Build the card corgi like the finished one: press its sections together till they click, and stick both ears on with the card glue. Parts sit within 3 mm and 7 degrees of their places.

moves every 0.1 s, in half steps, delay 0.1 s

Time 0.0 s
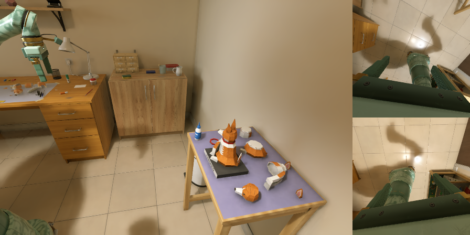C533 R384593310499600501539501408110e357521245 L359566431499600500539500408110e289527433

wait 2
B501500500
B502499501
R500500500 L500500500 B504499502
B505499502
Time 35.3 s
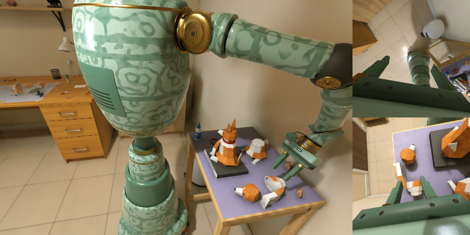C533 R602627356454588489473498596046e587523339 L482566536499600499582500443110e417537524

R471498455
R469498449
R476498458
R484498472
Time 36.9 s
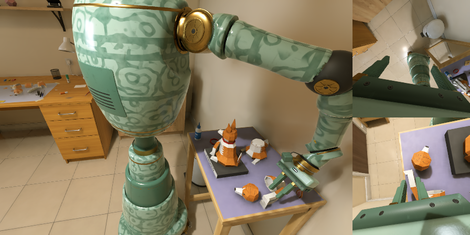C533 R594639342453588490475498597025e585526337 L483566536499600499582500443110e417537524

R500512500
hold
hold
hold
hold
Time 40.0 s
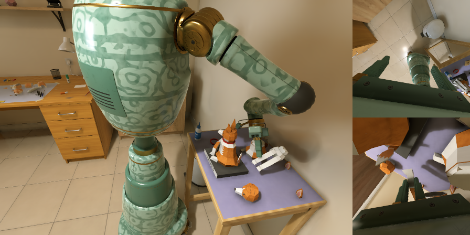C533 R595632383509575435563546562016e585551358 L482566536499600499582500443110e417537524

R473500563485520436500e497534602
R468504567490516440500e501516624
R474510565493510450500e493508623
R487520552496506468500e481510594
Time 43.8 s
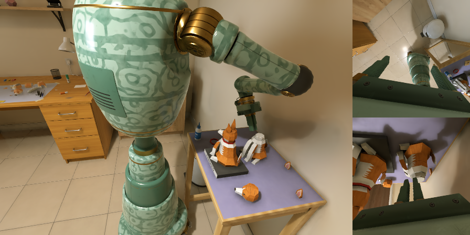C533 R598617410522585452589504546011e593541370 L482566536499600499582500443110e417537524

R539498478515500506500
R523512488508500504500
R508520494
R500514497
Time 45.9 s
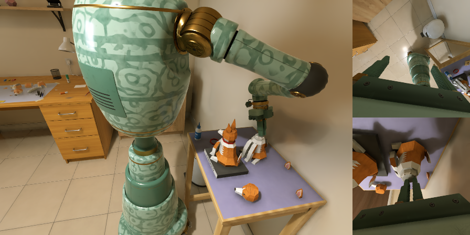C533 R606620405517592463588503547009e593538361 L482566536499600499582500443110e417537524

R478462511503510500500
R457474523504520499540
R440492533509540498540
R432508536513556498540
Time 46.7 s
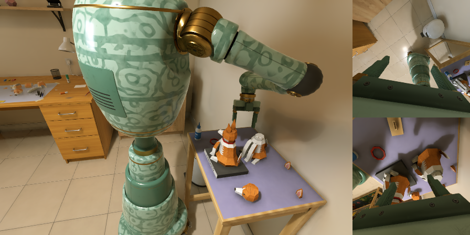C533 R584618417497595470599499487082e593539365 L482566536499600499582500443110e417537524

R435532534502570503500
R437534533501570504500
R441540532499570506500
R446546528495568506500
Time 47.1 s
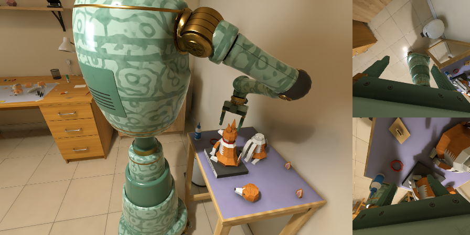C533 R570625425480595477578501438082e592545370 L482566536499600499582500443110e417537524

R452556526493560508500
R457560523495548506500
R469548516497530502500
R483532508498512501500
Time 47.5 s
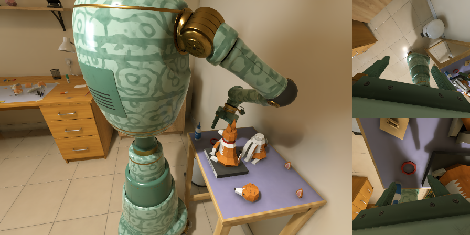C533 R560637430467593483546500411082e588553375 L482566536499600499582500443110e417537524

R492516503
R498504501
hold
hold
hold
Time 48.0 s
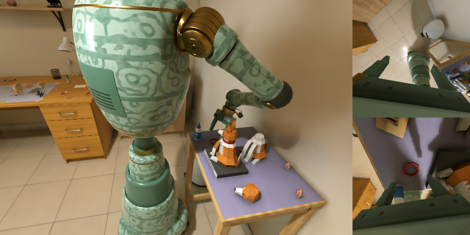C533 R559640431466593484544500410082e586556376 L482566536499600499582500443110e417537524

hold
R502516496500502500479
R502532493501504502500
R501540494
R500542497
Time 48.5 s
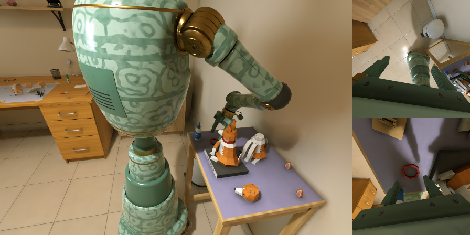C533 R559644431465592484542501409060e585558376 L482566536499600499582500443110e417537524

R500534500
R500522500
hold
hold
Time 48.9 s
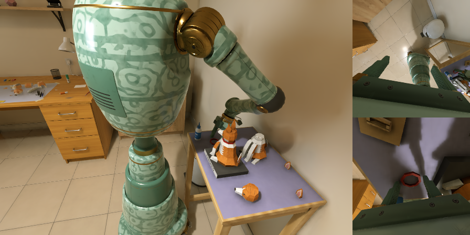C533 R559652430465592485542501409061e582561378 L482566536499600499582500443110e417537524

hold
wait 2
R499500498500500500497
R499500498500500500496
hold
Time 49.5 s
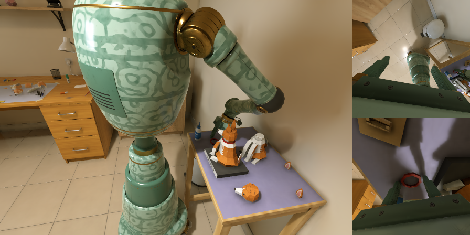C533 R559652430465592485542501409057e582561378 L482566536499600499582500443110e417537524

R500500500500500500497
hold
R500498500500500500497
hold
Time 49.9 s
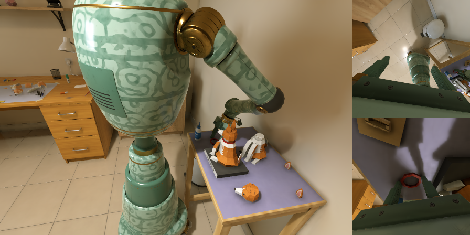C533 R559652430465592485542501409054e582561378 L482566536499600499582500443110e417537524

R500500500500500500497
hold
hold
R500490500502500499496
R503472500502500499509
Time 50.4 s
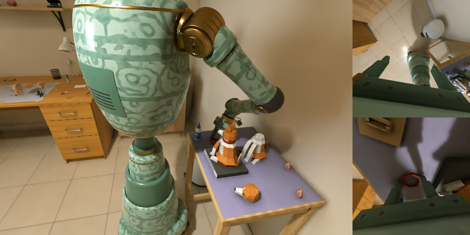C533 R559652431465592485542501409051e582561378 L482566536499600499582500443110e417537524

R520454503500500500500
R545440506
R565436503
R578436494
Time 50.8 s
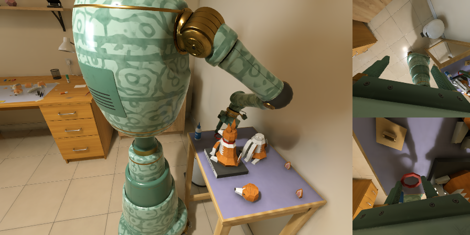C533 R566641431466593485542501409051e586556376 L482566536499600499582500443110e417537524

R581438484498498501500
R582438476
R580440467
R577444456
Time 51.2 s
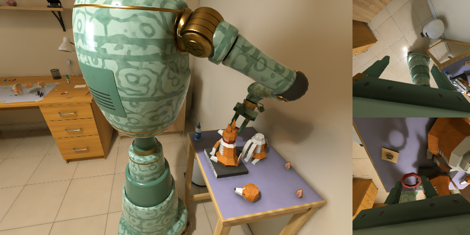C533 R584627427465593485543501410051e591547372 L482566536499600499582500443110e417537524

R572448446
R569450435499498498500
R557462432
R541480434
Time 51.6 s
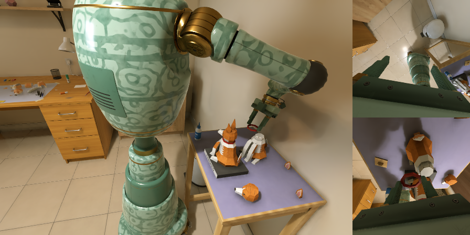C533 R600616415466593485544501410051e593537363 L483566536499600499582500443110e417537524

R524500449498500501500
R511518474
R504520492
hold
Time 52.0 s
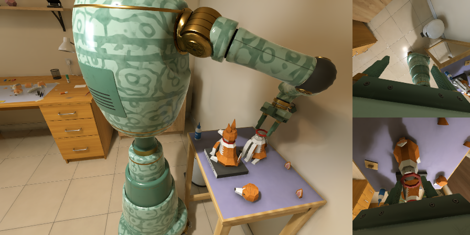C533 R605617406465592484544501410051e593534357 L482566536499600499582500443110e417537524

hold
hold
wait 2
R497510502500498500500
R495520506
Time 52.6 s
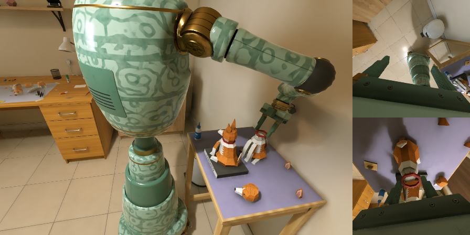C533 R605618406466593484544500410051e593534358 L482566536499600499582500443110e417537524

R495522504
R498520501
R500518500
R499514498
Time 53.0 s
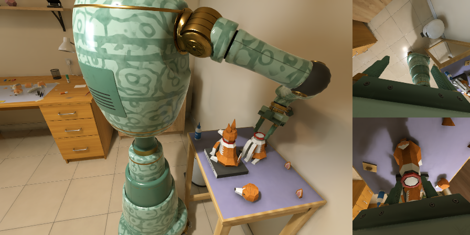C533 R604622407466592483545501410051e593537360 L482566536499600499582500443110e417537524

R499508498
hold
hold
hold
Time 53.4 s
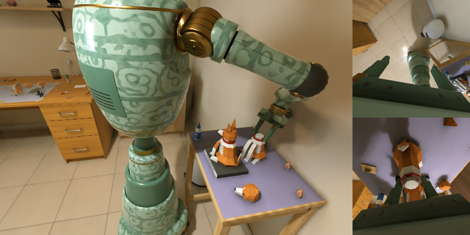C533 R604624407466592484545501410051e592538360 L482566536499600499582500443110e417537524

hold
R500500500500500500510
R500500500500500500509
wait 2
R500488500
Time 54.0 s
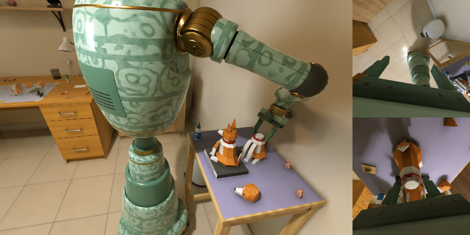C533 R604624407466592483545501410060e592538360 L482566536499600499582500443110e417537524

R500470500
R496460491
R488460477499502498500
R479470458498508494528
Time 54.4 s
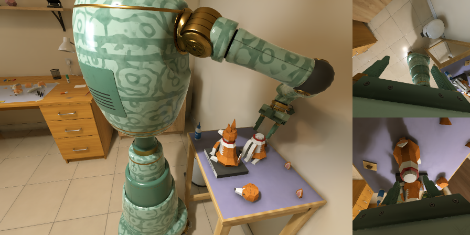C533 R604618406466593483544500410060e593535358 L483566536499600499582500443110e417537524

R470488437499516488500
R465500427499524486500
R465508424499528486500
R467512427500530483500
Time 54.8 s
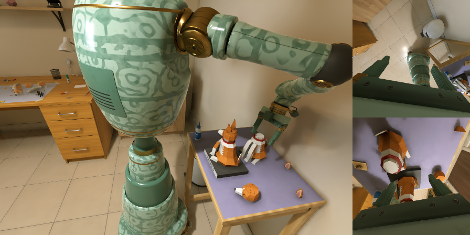C533 R597616392473595487531495405088e590524345 L482566536499600499582500443110e417537524

R468514431500530483500
R468516431501530484500
R468518431501530484500
R467520430502532483500
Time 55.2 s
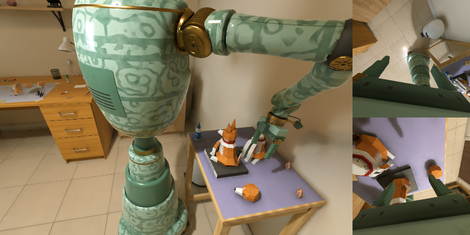C533 R590620376483598491507493401088e586512336 L482566536499600499582500443110e417537524

R469522433504530485500
R469526433505530486500
R471532435506532485500
R472538436505528486500
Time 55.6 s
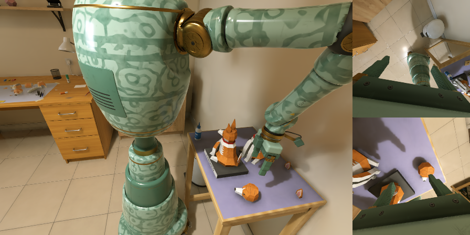C533 R583625361493600497483496402088e583505333 L482566536499600499582500443110e417537524

R470544440504522489500
R477540452502514493500
R485530471
R494518485
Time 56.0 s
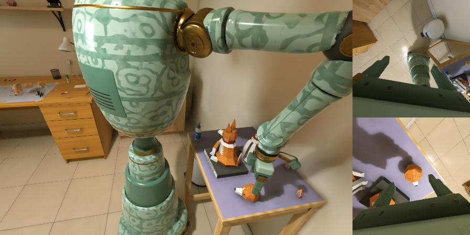C533 R577634350499600500468500405088e582508332 L482566536499600499582500443110e417537524

R495506494500500500500
hold
hold
hold
hold
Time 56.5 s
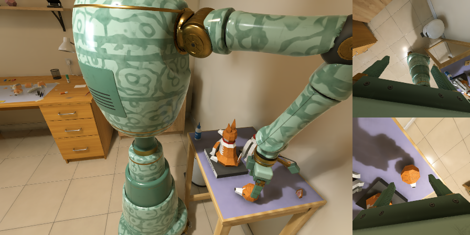C533 R576635348499600500468500405088e582510332 L482566536499600499582500443110e417537524

R506520501500502500479
R508540501499504498500
R504550502
R500550500
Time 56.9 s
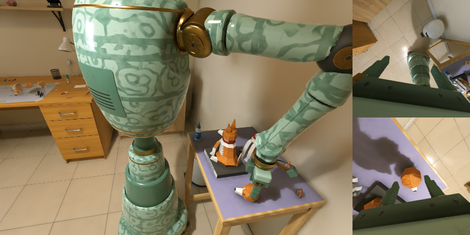C533 R577641349500600500466499406067e584514333 L482566536499600499582500443110e417537524

R497540500
R500524500
R500512500
hold
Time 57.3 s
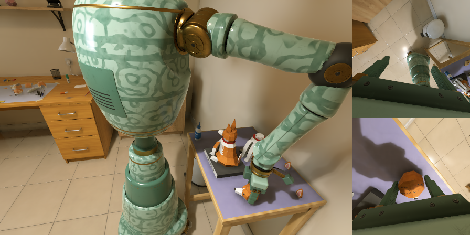C533 R577649348500600499466499406067e585523337 L482566536499600499582500443110e417537524

hold
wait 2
R500498500502500499497
hold
hold
